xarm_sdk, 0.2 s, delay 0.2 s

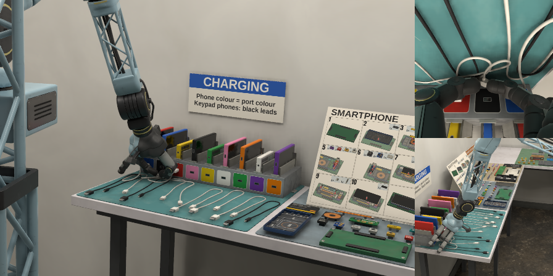R 802 -209 13, 47 -20 -86, 42 91 2, 9, tips 0 -18 159, 30 125 157, 0 14 161, -30 121 160. Camera -938 -542 495, 97 10 -20, 12 -99 5
arm.set_servo_cartesian([802.3, -208.5, 12.9, 178.9, 30.5, 154.7])
arm.set_gripper_position(49)
arm.move_thumb(0.0, -17.6, 159.1)
arm.move_index(30.3, 124.9, 156.6)
arm.move_middle(0.0, 14.5, 161.1)
arm.move_ring(-30.3, 121.4, 160.0)

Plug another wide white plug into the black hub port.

arm.set_servo_cartesian([804.4, -208.1, 10.9, 178.6, 30.2, 155.1])
arm.set_gripper_position(0)
arm.move_thumb(0.0, -9.5, 154.2)
arm.move_index(30.3, 116.8, 163.7)
arm.move_middle(0.0, 1.0, 153.6)
arm.move_ring(-30.3, 113.5, 165.7)
